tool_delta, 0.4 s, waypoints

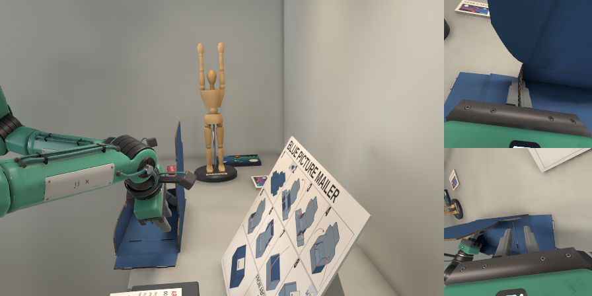R -134 408 986, 18 81 56, 1 57 -82, 26. L -146 473 1280, 76 65 1, 1 0 -100, 2. Base. Camera 1266, -1 25 97, 100 3 0

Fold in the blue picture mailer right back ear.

R528506529504499500476 L492501509500502499498 B500500500
